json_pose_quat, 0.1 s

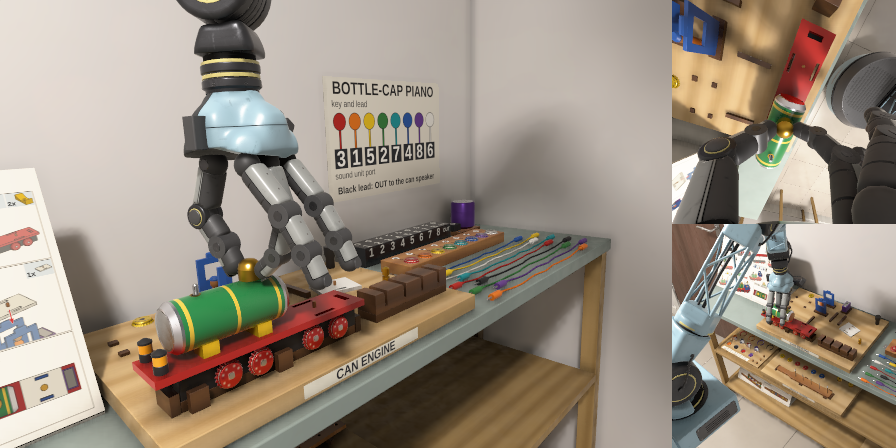R 677 203 157, 1 0 -100, -91 -41 -1, 19, tips 0 -21 175, 30 109 169, 0 21 177, -30 109 169. Camera 229 402 280, 80 -57 -19, -59 -81 -6
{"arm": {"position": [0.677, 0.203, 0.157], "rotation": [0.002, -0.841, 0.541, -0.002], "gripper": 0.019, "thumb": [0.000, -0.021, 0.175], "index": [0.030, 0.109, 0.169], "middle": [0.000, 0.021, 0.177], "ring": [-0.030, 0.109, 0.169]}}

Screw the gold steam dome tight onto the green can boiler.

{"arm": {"position": [0.677, 0.203, 0.156], "rotation": [-0.001, -0.714, 0.700, -0.002], "gripper": 0.004, "thumb": [0.000, 0.004, 0.163], "index": [0.030, 0.101, 0.174], "middle": [0.000, -0.019, 0.156], "ring": [-0.030, 0.101, 0.174]}}
